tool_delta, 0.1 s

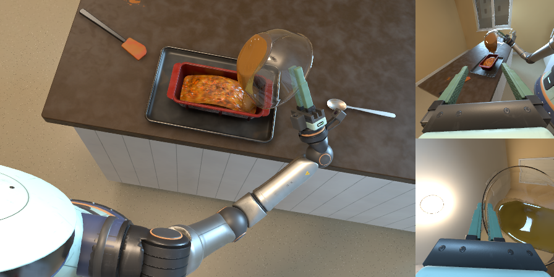R 251 797 480, -39 -66 65, -35 75 55, 10. L -420 760 427, 94 16 29, 29 3 -96, 80. Camera 1995, 6 93 36, 100 -6 0

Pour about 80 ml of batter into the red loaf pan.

R504497497506502503490 L500501499
